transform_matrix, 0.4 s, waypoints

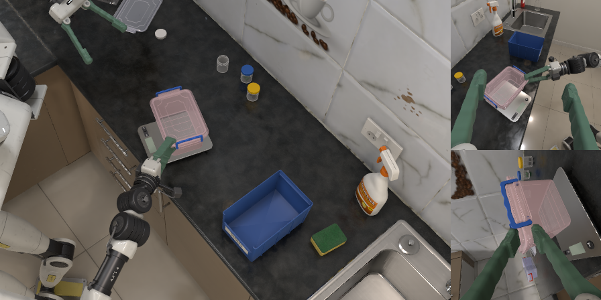R 488 317 149, 25 93 -26, -4 -26 -97, 20. L 301 445 444, 75 -42 -50, -53 -85 -7, 124. Camera 662 -552 1646, 0 50 -86, 99 10 6
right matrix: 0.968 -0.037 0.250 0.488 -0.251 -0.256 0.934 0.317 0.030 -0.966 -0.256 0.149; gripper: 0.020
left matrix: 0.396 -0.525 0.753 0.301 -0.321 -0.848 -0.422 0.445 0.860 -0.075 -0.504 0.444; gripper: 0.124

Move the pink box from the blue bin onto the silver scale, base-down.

right matrix: 0.968 -0.060 0.244 0.487 -0.251 -0.234 0.939 0.319 0.001 -0.970 -0.241 0.139; gripper: 0.000
left matrix: 0.396 -0.525 0.753 0.301 -0.321 -0.848 -0.423 0.445 0.860 -0.075 -0.504 0.444
